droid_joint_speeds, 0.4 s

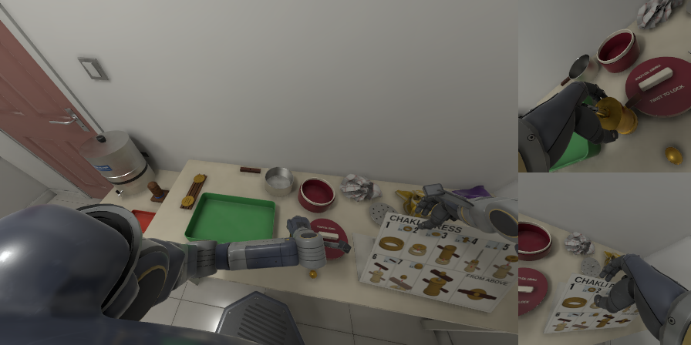R joints 75 68 -75 113 50 -84 41, 473 -325 313, 0 0 -100, 98 -21 0, 36, tips 15 21 124, 24 72 125, 6 72 125, -10 40 66, -21 39 59. L joints 0 21 -66 93 -18 -95 78, 393 -31 108, 0 0 -100, -97 -26 0, 66, tips 15 -7 124, 24 -88 125, 6 -88 125, -10 -40 63, -21 -39 57. Torso joints 701. Base. Head 20 49. Camera 106 25 760, 62 23 -75, 35 -94 0

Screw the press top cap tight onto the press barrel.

[0.00, 0.00, -0.01, -0.01, -0.01, 0.01, 0.00, 0.63, 0.000, 0.000, 0.000, 0.000, 0.000, 0.000, 0.000, 0.000, 0.000, 0.000, 0.000, 0.000, 0.000, 0.000, 0.000, 0.86, -0.32, -0.40, 0.25, 0.13, 0.75, -1.24, 0.47, 0.002, -0.003, -0.005, 0.001, 0.008, -0.002, 0.000, 0.006, -0.003, 0.000, 0.000, -0.012, -0.001, -0.001, -0.007, 0.002, 0.000, 0.000, 0.000, 0.00, 0.00]
